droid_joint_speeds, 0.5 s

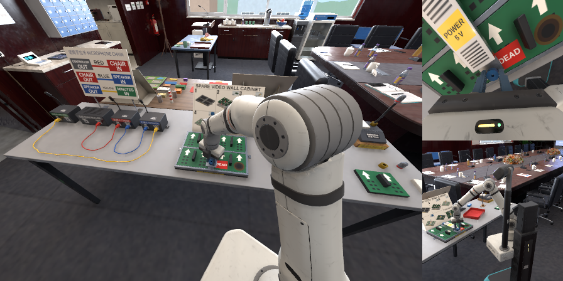R joints -57 27 107 1 47 59, 335 428 855, -1 0 -100, -5 -100 0, 27. Torso joints 395. Base. Camera -9 195 1428, 58 39 -71, 56 -83 0

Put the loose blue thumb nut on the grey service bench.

[0.00, 0.00, 0.00, -0.01, 0.01, -1.71, 1.00, 0.000, 0.000, 0.000, 0.000]
